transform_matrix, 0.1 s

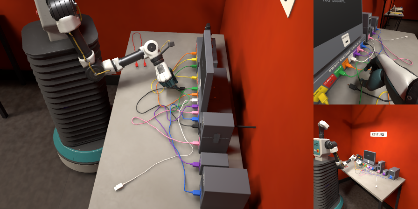R 470 -421 73, 54 -16 -82, -30 -95 -1, 15, tips 15 26 125, 15 68 125, 7 43 74, -10 40 66, -21 39 60. Base. Camera 12 -1409 1089, 23 64 -73, 94 -34 0
matrix: 0.783 -0.299 0.545 0.470 -0.250 -0.954 -0.164 -0.421 0.569 -0.008 -0.822 0.073; gripper: 0.015; thumb: 0.015 0.026 0.125; index: 0.015 0.068 0.125; middle: 0.007 0.043 0.074; ring: -0.010 0.040 0.066; little: -0.021 0.039 0.060
base: 0.000 0.000 0.000

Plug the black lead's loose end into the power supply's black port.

matrix: 0.789 -0.282 0.546 0.483 -0.235 -0.959 -0.156 -0.388 0.568 -0.005 -0.823 0.066
